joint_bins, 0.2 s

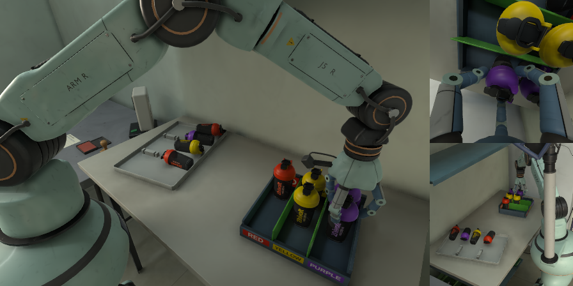R joints 47 50 70 3 56 -42, 423 -461 106, -1 -1 -100, 99 -12 -1, 54, tips 0 -34 146, 31 17 146, -31 18 146. Torso joints 315. Base. Camera -32 -512 516, 62 59 -51, 67 -74 -5

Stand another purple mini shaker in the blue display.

128 129 128 128 127 128 70 128 122 129 136 132 130 120 132 130 128 128 128 128
